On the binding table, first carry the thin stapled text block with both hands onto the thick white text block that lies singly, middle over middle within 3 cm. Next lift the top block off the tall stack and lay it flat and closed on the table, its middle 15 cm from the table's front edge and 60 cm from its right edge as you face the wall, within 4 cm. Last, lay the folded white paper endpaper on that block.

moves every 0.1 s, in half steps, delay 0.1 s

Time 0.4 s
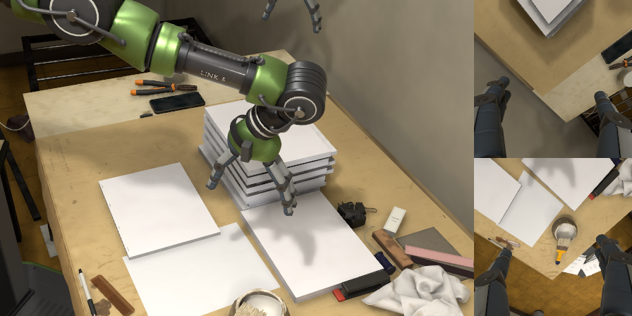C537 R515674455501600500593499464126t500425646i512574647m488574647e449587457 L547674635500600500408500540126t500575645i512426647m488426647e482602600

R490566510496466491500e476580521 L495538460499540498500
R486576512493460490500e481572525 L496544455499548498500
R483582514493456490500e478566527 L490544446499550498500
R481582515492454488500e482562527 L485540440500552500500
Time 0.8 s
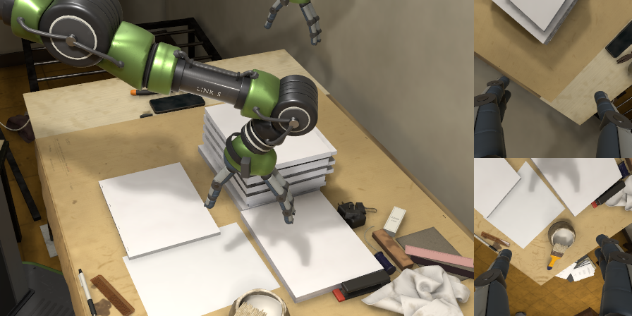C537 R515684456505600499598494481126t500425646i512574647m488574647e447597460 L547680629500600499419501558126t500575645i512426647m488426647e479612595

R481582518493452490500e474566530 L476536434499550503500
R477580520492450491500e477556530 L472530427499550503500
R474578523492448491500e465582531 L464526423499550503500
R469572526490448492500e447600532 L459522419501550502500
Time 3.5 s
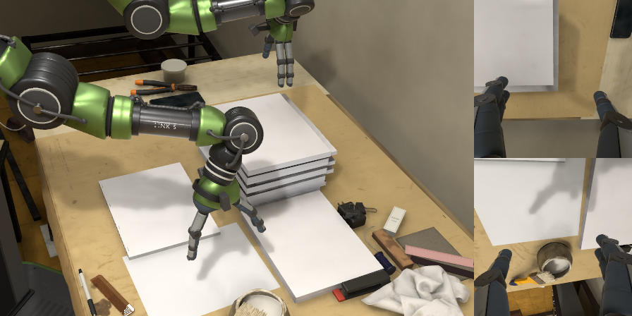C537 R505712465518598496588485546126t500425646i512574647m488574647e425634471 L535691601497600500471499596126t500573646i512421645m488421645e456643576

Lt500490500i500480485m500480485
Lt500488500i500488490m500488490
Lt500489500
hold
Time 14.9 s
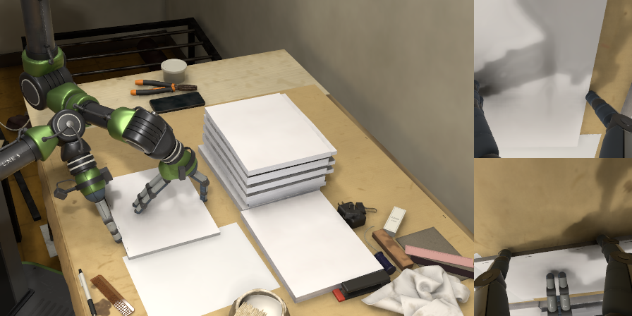C537 R438743513527595512467497594126t500425645i512574646m488603628e354695464 L477744526502600500595498532126t500560645i512397628m488397628e393694575

Rt500502501i500499501 Lt500470501
Lt500468500
L486510497t500466499
R508494504503500491500 L486508497
R507490503508500483500 L486504497t500466498
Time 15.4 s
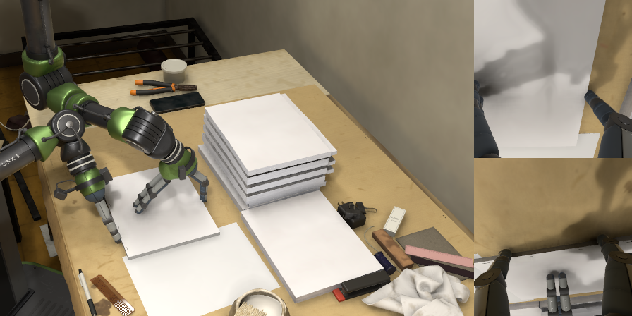C537 R438743513527595512467497594126t500425646i512575647m488603628e353695464 L478744526503600500595497532126t500557646i512397628m488397628e393694575

R505484504510500476500 L483498497
R505478504512500472500 L483490497t500467498
R506472505513500469500t500499500i500498500 L483484497
R509470506513500469500t500499499i500497500 L484478499
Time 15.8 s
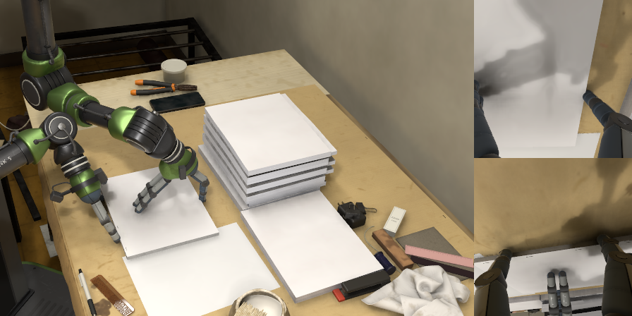C537 R437742512535593515467497594126t500425646i512575647m488603628e350694460 L478743526502600500595498532126t500555646i512397628m488397628e393694575

R510472508511500470500 L484480499
R512476507511500473500t500499499i500495501 L486484497t500469498
Ri500494502 Lt500470498
R513488508i500493503 L486496497
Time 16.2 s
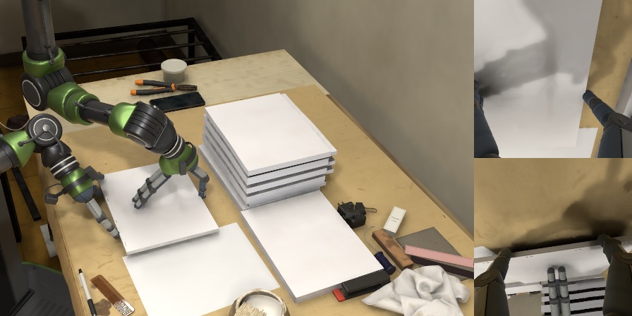C537 R437739512546586520466497594126t500424645i512575646m488603628e345693455 L478740526501600500595499532126t500555646i512397628m488397628e394694575

Lt500471498
L484500499t500472498
hold
R513494508504502495500 Lt500473498
hold
Lt500473499
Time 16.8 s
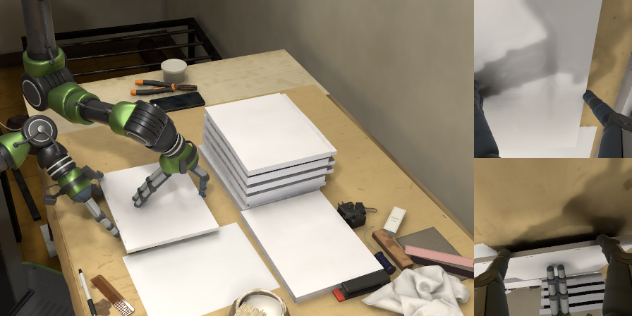C537 R437738512549584522465496594126t500424645i512574646m488603628e344693454 L478739526501600500595499532126t500555645i512397628m488397628e394694575

R513492505 L486500497
R519488499 L490496490
R525484487 L496490481t500473500
R536474468 L509480460
R547462448 L520468440
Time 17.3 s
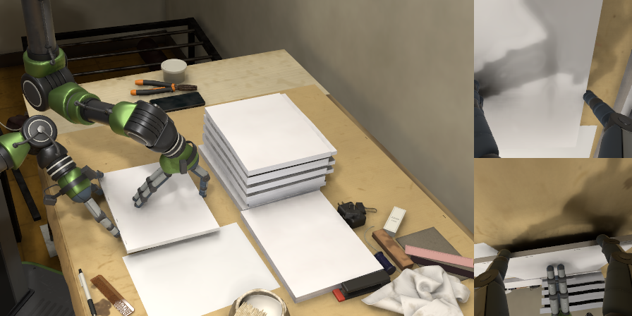C537 R437738511549584522465496594126t500424645i512574646m488603628e344693453 L478739525501600499595499532126t500555645i512397628m488397628e395695574

R560450428 L533456417t500472500
R570440411 L542446401
R575434400 L549440391t500471500
R577430396 L551436387
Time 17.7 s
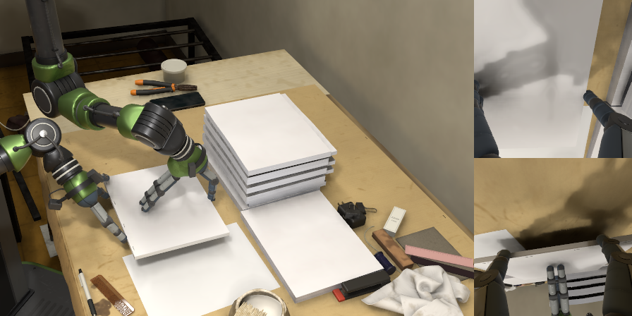C537 R443732501549584523465495594126t500423644i512574646m488603628e340692455 L484733515501600500595499532126t500556646i512397628m488397628e404695566

R579430395 L552436385
R580430394 L552436385
R584436392 L554440383t500472498
R585440391 L558446383
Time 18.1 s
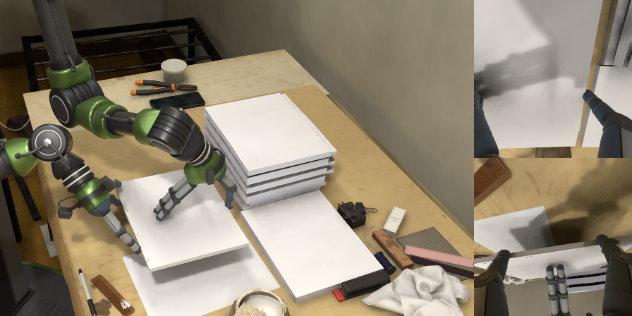C537 R454722485549584523465495594126t500423644i512574646m488603628e340693462 L495724498501600500595499532126t500555646i512397628m488397628e418691551

R588448391 L561452383t500473498
R593452395 L565458385t500474498
R600458412 L571464403t500475498
R606462435 L577468425
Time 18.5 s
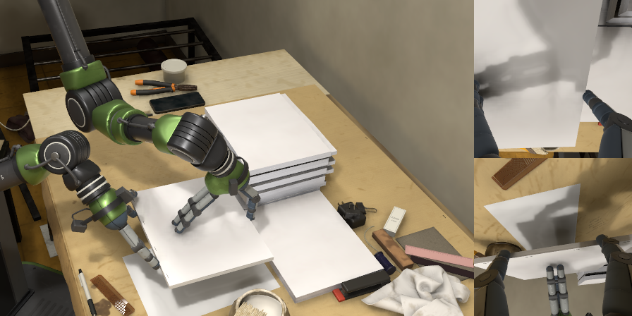C537 R465715467549584523465495594126t500423644i512574646m488603628e350694468 L506716481500600500595500532126t500555646i512397628m488397628e432682536

R616466471 L588472462t500475499
R624470505 L596474495
R633472535 L605478525t500475500
R638474553 L610480544
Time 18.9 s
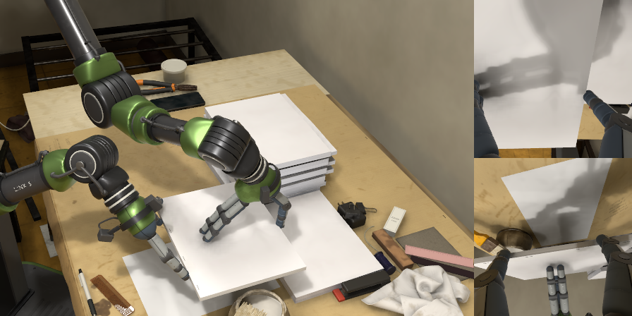C537 R481711459549584523465495594126t500423644i512574646m488603628e366694468 L521712473500600500595500532126t500556645i512397628m488397628e443672527

R641476564 L612482554t500474501
R641476568 L614484557t500473501
R641474571 L616484559t500472501
R640474569 L613484559t500471500
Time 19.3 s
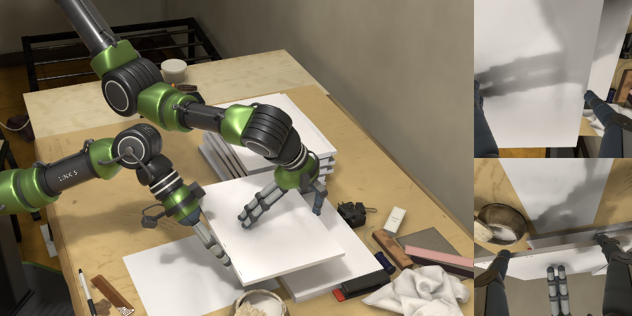C537 R500708467549584523465495594126t500424645i512574646m488603628e385691469 L541709481500600500595500532126t500556646i512397628m488397628e455663528

R630474566 L605484554t500471500
R618476560 L592486549t500471499
R594478549 L569488537t500470498
R572482538 L544490526t500472498
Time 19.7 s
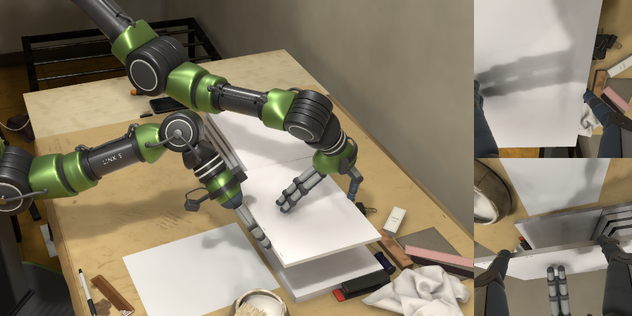C537 R519706476549584522465495594126t500424645i512574646m488603628e402683473 L560707491500600500595500532126t500555646i512397628m488397628e468651529

R546484524 L519494514t500473498
Lt500474498
Lt500475498
R515490507
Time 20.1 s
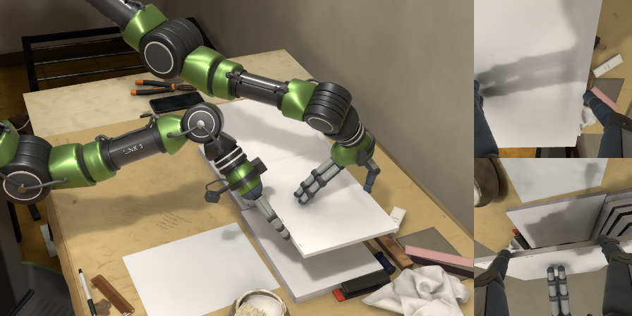C537 R527705481549584522465495594126t500424645i512574646m488603628e409679475 L567706495501600499595500532126t500555646i512397628m488397628e474642530

Lt500476498
R512492507 Lt500475499
Lt500474500
R511498505e511500502 L484508494t500473501e499502496
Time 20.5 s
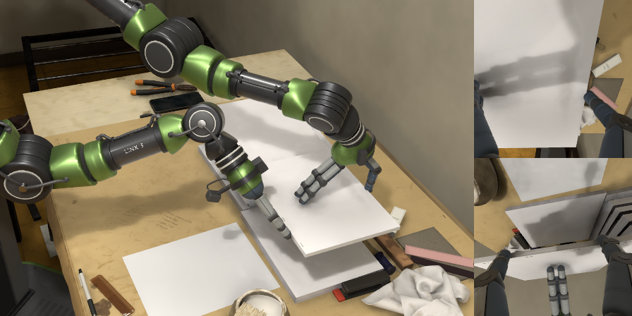C537 R527705481550584522465495594126t500424645i512574646m488603628e410679475 L568706495501600499595499532126t500556645i512397628m488397628e474642530

R511510505e511512502 L484520494e499516496
R511528505e511530502 L484538494t500473502e499532496
R511546505e508544502 L484556494e501544494
R511558505e508550502 L484568494t500472501e501550494
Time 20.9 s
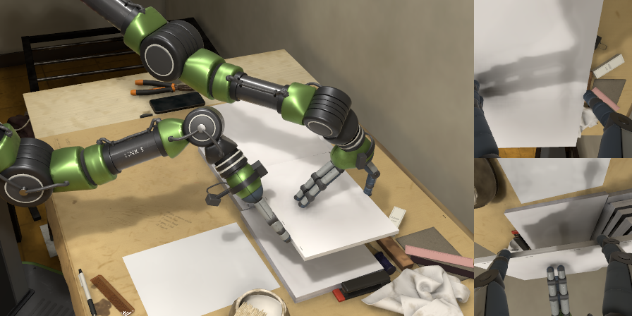C537 R527707481550584522465496594126t500424645i512574646m488603628e409681475 L568708495501600499595499532126t500556646i512397628m488397628e474644530

R511558505e508552502 L484568494t500472499e500552493
R511552505e508550502 L484562494t500473498e498554494
R511546505e511550502 L484556494t500475498e498554494
R511546505e511550502 L484556494t500478498e498554494
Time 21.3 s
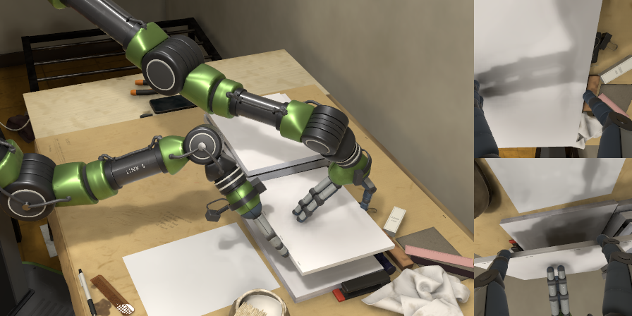C537 R527719481549584522465495594126t500424645i512574646m488603628e409690475 L568720495501600500595499532126t500555646i512397628m488397628e474652530

R512548507e511550502 L484556494t500478498e498556494
R511548505e511550502 L484558494e499556496
R511548505e511550502 L484556494t500476499e499556496
R511542505e511548502 L485552496t500475499e498556497
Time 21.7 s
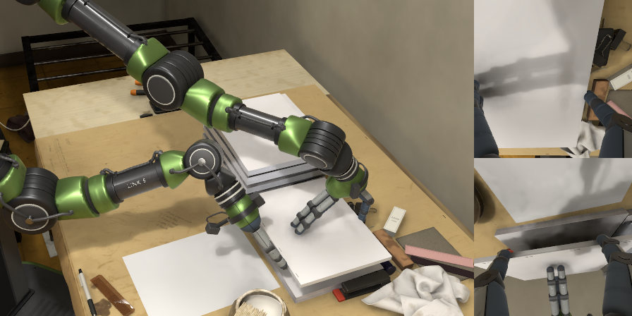C537 R527727481550584522465496594126t500424645i512574646m488603628e409699475 L568728495501600500595500532126t500557645i512397628m488397628e474661530

R511530505e514544503 L485540496t500474500e498556497
R511514505 Lt500473501e498540497
hold
L484502494t500474502
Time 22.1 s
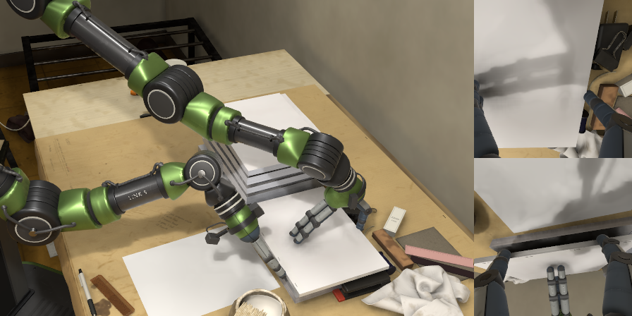C537 R527734481550584522465495594126t500424645i512574646m488603628e409707475 L568735495501600499595500532126t500556645i512397628m488397628e474670530

Lt500473502
Lt500473501
hold
Lt500473498
Rt500501501i500500501 L485502496t500475498
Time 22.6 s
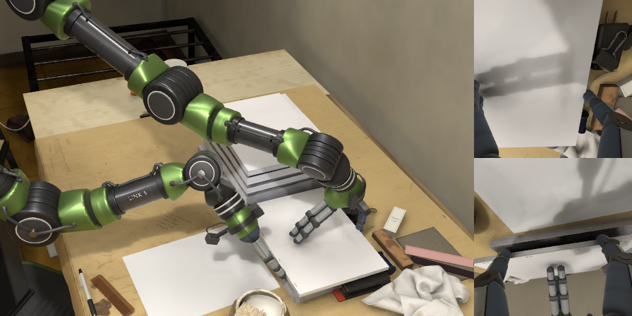C537 R527734481550584522465496594126t500424645i512574646m488603628e410708475 L568734495501600499595499532126t500556647i512397628m488397628e474670530

R510494510t500501500i500500501 L483502500t500478498
R509496513t500499500i500501500 L481504501t500478498
R507500517 L481506504t500477498
R507500517 L482508505
R507502517 L480508506t500474499
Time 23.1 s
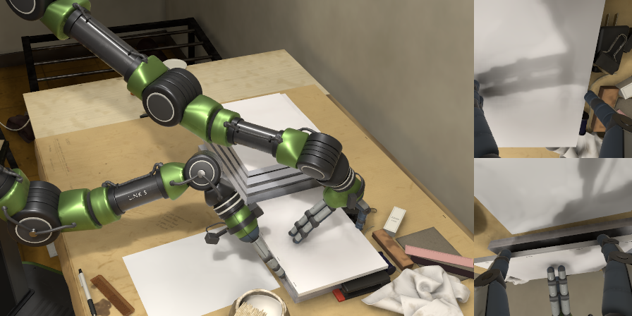C537 R527734482550584522466496594126t500424645i512575646m488603628e409708475 L567735496501600500595499532126t500557644i512397628m488397628e473672531

R507500517i500499500 L481508508t500473500
R505502518i500499500 L480508506501500502500t500472501
R505500518t500498499 L480510506t500474502
R506502515 L481510504t500475503
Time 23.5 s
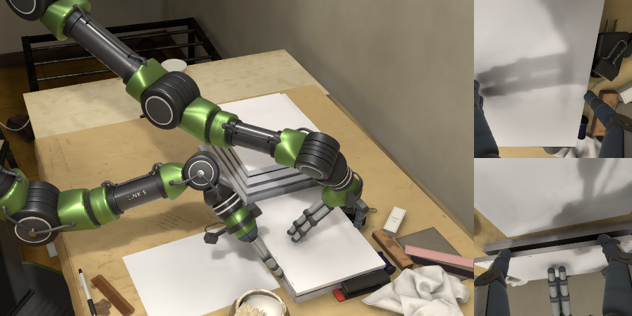C537 R526736483550584522466496594126t500424645i512576646m488603628e409708476 L567736498501600500595499532126t500556645i512397628m488397628e472675532

R509502513 L482510502
R510504510502500496500t500498499 L484512499t500474501
R510506508i500498501 L485514496t500473500
R509508506 L484516494t500474498
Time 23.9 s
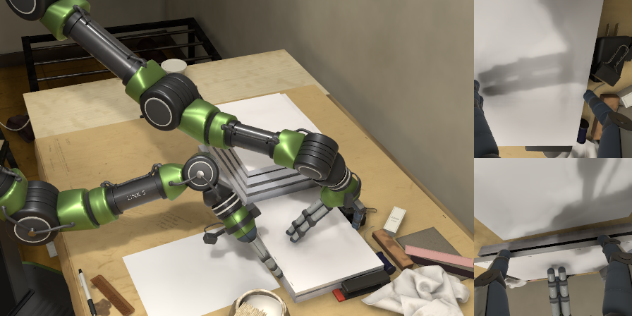C537 R526737485550584522465495594126t500423645i512575646m488603628e408708476 L566738499501600500595499532126t500556647i512397628m488397628e472676533

R509508506t500499499 L484516494t500476498
R511506505 L484516494t500479498
R511508505 L484518494t500478498
R497498499500500500500 L496498501500500500500t500477498
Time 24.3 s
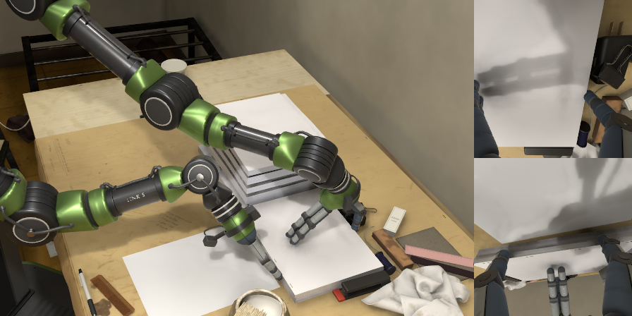C537 R526739485550584523465495594126t500423644i512575646m488603628e408709476 L566739499501600500595499532126t500557645i512397628m488397628e472676533

Lt500475499
Ri500497501 Lt500475500
Lt500480502
Rt500501501i500496501 L491496497t500486503
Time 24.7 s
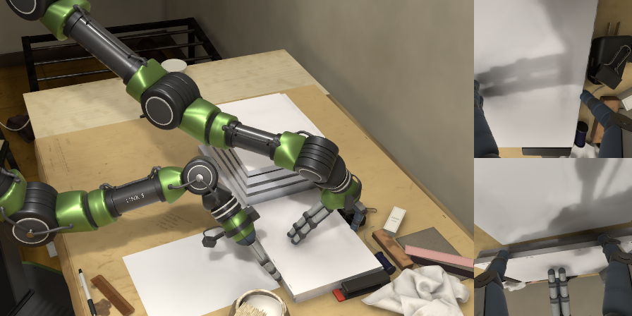C537 R525739484549584523465495593126t500422644i512576646m488603628e407709476 L567739499502600500595499532126t500549645i512397628m488397628e472676533

Lt500492504
Lt500499503
Rt500502501i500496502 L494500499t500504501
R501496502 L499502503t500507498
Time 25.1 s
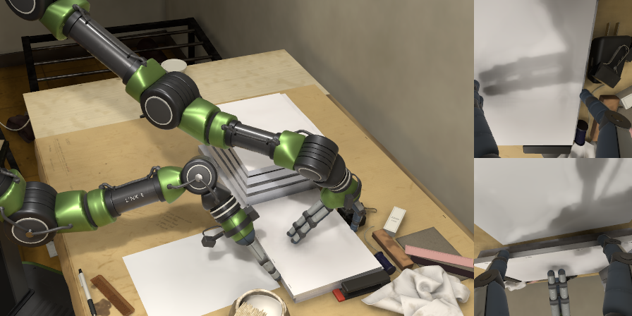C537 R525739484549584522465496594126t500422644i512575646m488603628e407709476 L567738499502600500595498532126t500552648i512397628m488397628e472676533

R497498499 L505502504t500508495
R493498497t500502501 L509500506t500507493
R489500498t500502501 L510496508t500503495
R488498496t500501500i500501499 L510496508t500498500
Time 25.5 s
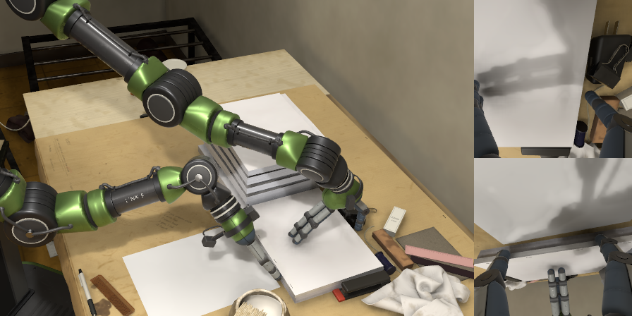C537 R525739484550584523465495594126t500423645i512572647m488603628e407709476 L568739500501600500595499532126t500560643i512397628m488397628e473674533

R488498496i500502499m500488509 L510496508t500496503
R488498496m500480514 L510496508t500496503
Rt500500501m500478515 Lt500497502
R493500497m500482510
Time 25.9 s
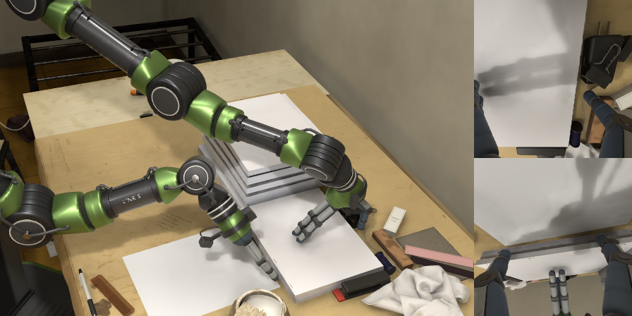C537 R523739484550584523465495594126t500424645i512573647m488591638e406710475 L570739501501600500595499532126t500557645i512397628m488397628e476669533

Rm500488506 L498498504
Rt500501500m500493503
R497498499m500496502
L496496501
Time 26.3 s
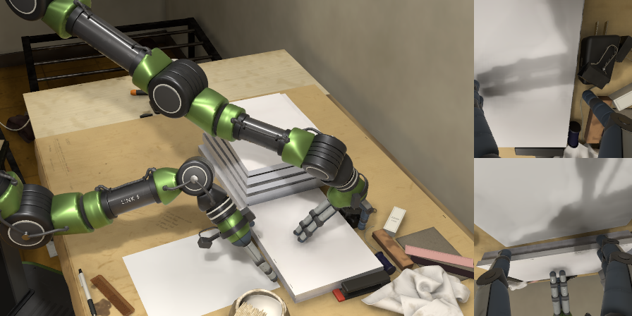C537 R523739483550584523465495594126t500425646i512574647m488576645e405710475 L571739501501600500595499532126t500555645i512397628m488397628e477668533

hold
hold
hold
R497490499e503492501 L494490502e502486499
R497476499e503476501 L494476502e502472499
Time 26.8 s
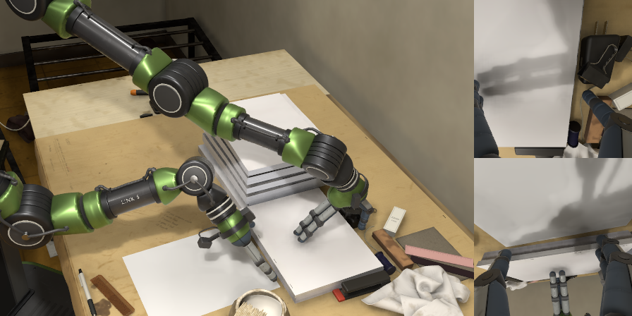C537 R523739483550584523465495594126t500425645i512574647m488575646e405710475 L571739501501600500595499532126t500555645i512397628m488397628e477667532

R497458499e503458501 L494456502e502454499
R498440501e504444499 L494438502e502444499
R498426501e507438500 L494424502e500442500
R498430501e506438501 L494428502e500440500
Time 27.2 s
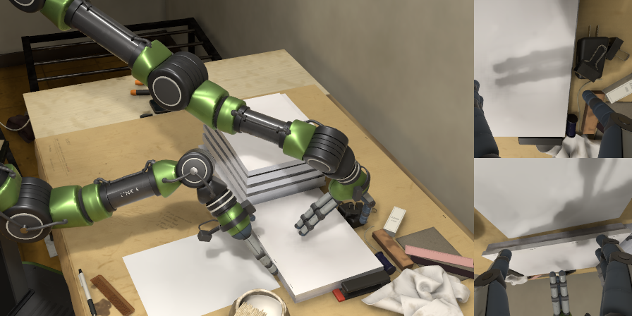C537 R523734483550584523465495594126t500425645i512574647m488574646e405706475 L571734501501600500595499532126t500555645i512397628m488397628e476663533

R497434499e504440499 L494434502e502438499
R497440499e504440499 L494440502e503436498
R497444499e502442499 L494444502e504432499
R497456499e502444499 L496454501e508426497
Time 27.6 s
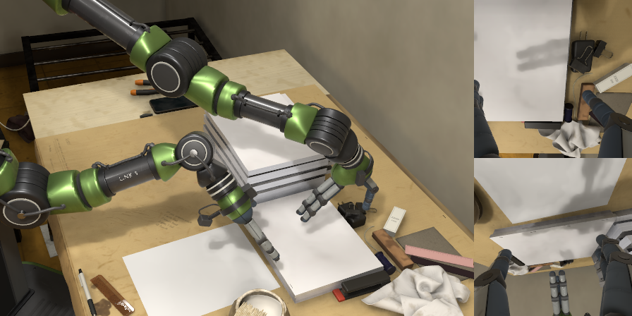C537 R523722483550584523465495594126t500425645i512574647m488574646e405696475 L571722501501600500595499532126t500555645i512397628m488397628e476655533

Le506442498
hold
hold
hold
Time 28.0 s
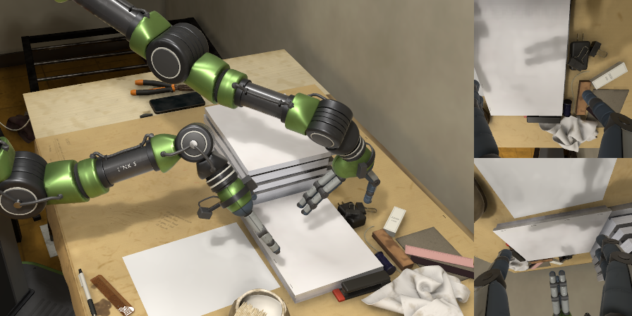C537 R523718483550584523465495594126t500425645i512574647m488574646e405690475 L571719501501600500595499532126t500555645i512397628m488397628e477647532

hold
hold
Rm500509496
Rm500520489
Rm500522487
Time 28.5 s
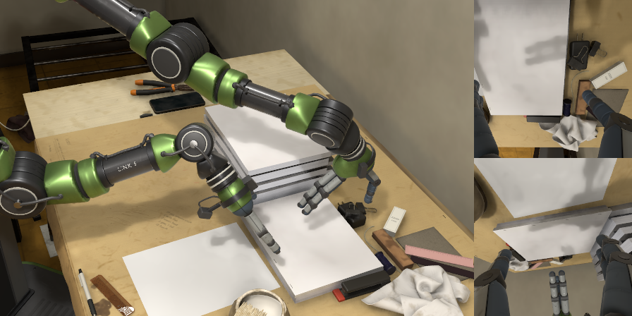C537 R523718483550584523465495594126t500425645i512574647m488579645e405689475 L571718501501600500595499532126t500555645i512397628m488397628e477646532

Rm500521485
hold
hold
hold
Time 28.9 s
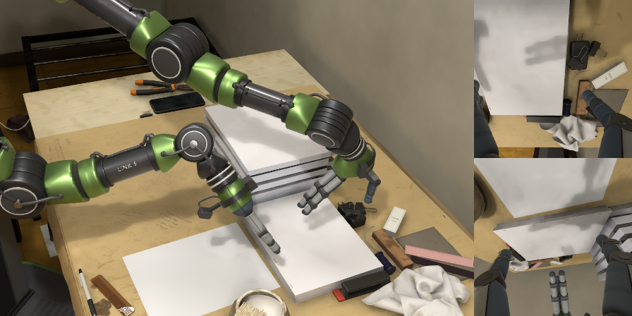C537 R523718483550584523465495594126t500425645i512574647m488601630e405689475 L571718501501600500595499532126t500555645i512397628m488397628e477646532

hold
hold
R495490506 L492488513
R490478517 L487476523
R478458535 L480456545499502503500
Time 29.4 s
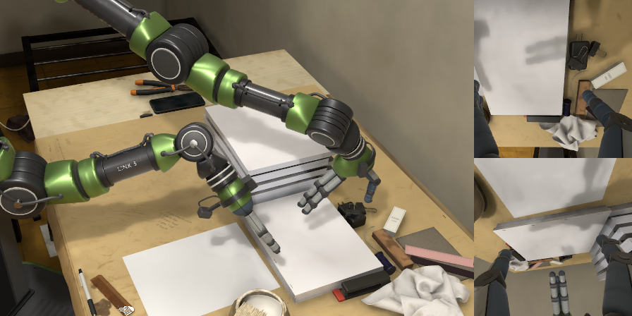C537 R523718484550584523465495594126t500425645i512574647m488603628e405689475 L571718501501600500595499532126t500555645i512397628m488397628e476647533

R470440552501502497500 L472438565499504503500
R462432572 L465430587498504504500
R461434588501502497500 L457432604498504504500
R460446600 L454444616499504506500
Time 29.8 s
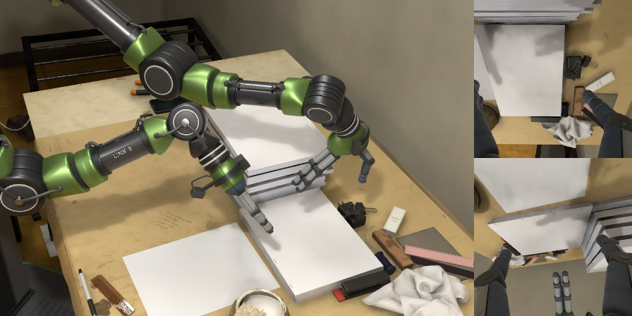C537 R518709492551583522466496594126t500425645i512574647m488603628e404690478 L567709511500600499595501531126t500555645i512397628m488397628e471660539

R461458609501502497500 L452456625499506506500
R461468614 L450468629499506506500
R464474617 L448474633499504506500
R462480618502502499500 L449480634499504506500
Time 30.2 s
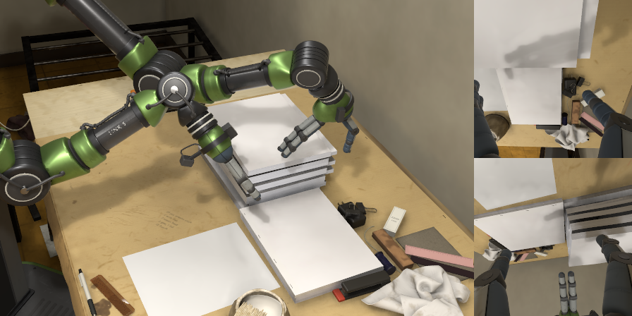C537 R513703509552583522467496594126t500425645i512574647m488603628e403689484 L560703531497600498596503528126t500555645i512397628m488397628e466671549

R460490619 L449488634
R459500618502500499500 L448498633
R458508616 L448508630499502503500
R458514609 L450516626
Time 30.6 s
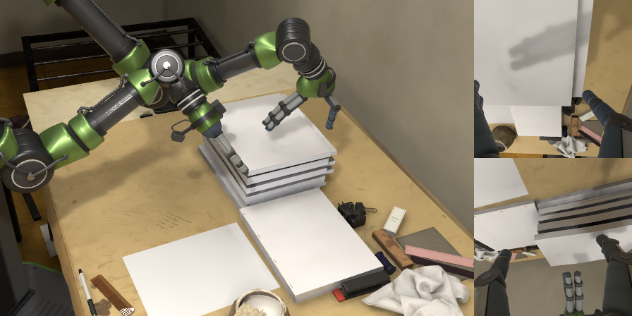C537 R507701527553582522467496594126t500425645i512574647m488603628e402688492 L552701552495600497596505527126t500555645i512397628m488397628e460679559

R460518600 L455518615
R468516580 L464516593
R476512557 L473512567
R487506533 L483506538
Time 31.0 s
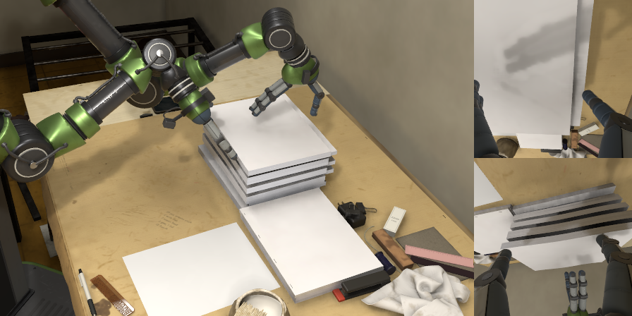C537 R501704543553582522467496594126t500425645i512574647m488603628e400687498 L545704569495600497596506526126t500555645i512397628m488397628e454685568

hold
hold
hold
hold
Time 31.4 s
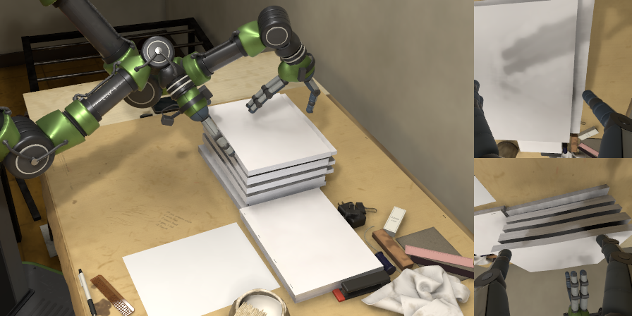C537 R500705546552582522467495594126t500425645i512574647m488603628e400686500 L544705573494600497596506526126t500555645i512397628m488397628e452686570

R497508499501502497500 L498508497
R498520501 L498518497502500499500
R498532501 L497532495
R498536501 L497536495
R501532502 L495534496
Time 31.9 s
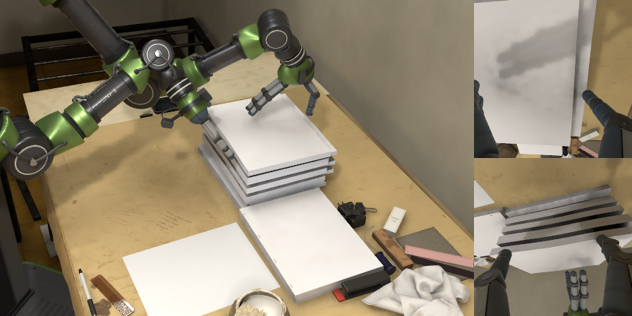C537 R500708546553582522468496595126t500425645i512574647m488603628e399687500 L544707572495600498596506526126t500555645i512397628m488397628e451687570

R504526502 L489526495
R508516504 L484516494
R511508505 L477508491
R513502505 L474508491t500498501
